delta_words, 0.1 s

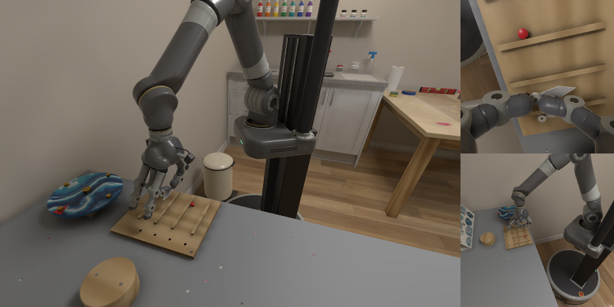R -179 424 508, 0 100 0, -54 -1 -84, 6, tips 0 -17 158, 30 106 170, 0 12 161, -30 107 170. Base. Camera 486, 1 50 86, 100 -1 0

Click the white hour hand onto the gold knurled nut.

R left 56 up 23 near 1 cw 1 close 5t500504498i500500500m500495497r500501500 B500500500
